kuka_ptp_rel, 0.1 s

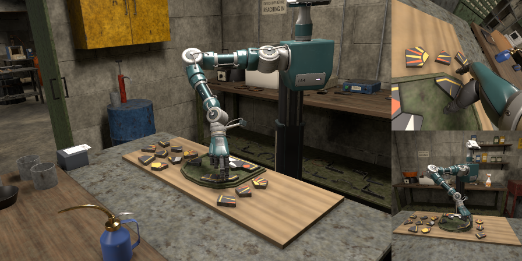R joints 55 97 -95 115 32 -24 62, 387 -419 68, 0 0 -100, 100 -6 0, 96, tips 15 -10 124, 23 100 126, 6 105 126, -10 40 66, -21 39 59. Torso joints 774. Base. Camera 1536 -539 636, -95 2 -32, 4 100 -6

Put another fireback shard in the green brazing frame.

PTP_REL {A1 0.94, A2 2.36, A3 -1.73, A4 1.21, A5 -3.02, A6 -1.77, A7 5.76}
